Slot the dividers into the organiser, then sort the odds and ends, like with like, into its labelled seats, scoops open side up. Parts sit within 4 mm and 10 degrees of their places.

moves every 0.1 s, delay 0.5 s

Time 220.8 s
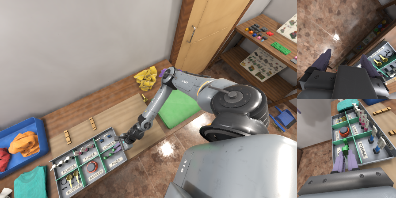C565 R445703252432561458450504586015e529620334 L421691163499600500412500548094e505649144

hold
hold
R501501500500501500500
R501506500
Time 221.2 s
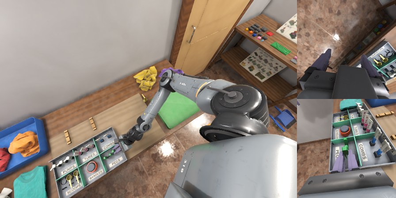C565 R444706252432561458447500585015e528622333 L421691163500600500412500548094e505649144

R500512500
R500515500
R500515500
R500515500
R500515500
R500512500
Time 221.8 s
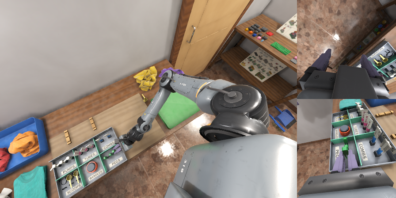C565 R444708252432561458448500586015e528623331 L421691163500600500412500548094e505649144

R500508500
hold
hold
hold
